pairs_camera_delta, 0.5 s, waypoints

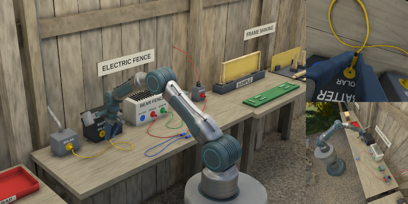R -241 189 2208, -17 85 50, -73 23 -64, 11. Base. Camera 1111, 0 -92 -40

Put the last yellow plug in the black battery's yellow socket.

position x=-20 y=-8 z=+20 rotation rx=+0.1 ry=+0.0 rz=-0.3 grip=-5 | base forward=+0 left=+0 turn_left=+0.0
